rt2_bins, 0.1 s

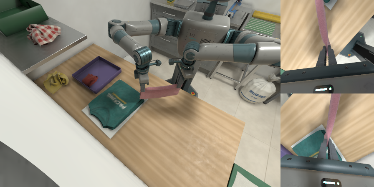R 615 -240 205, 0 0 -100, 86 50 0, 7. L 499 -39 205, 0 0 -100, -87 -50 0, 7. Base. Camera 1051 -65 839, -52 -23 -82, -39 92 -1

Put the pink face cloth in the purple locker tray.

0 128 128 128 128 128 128 248 128 128 128 128 128 128 246 129 125 123
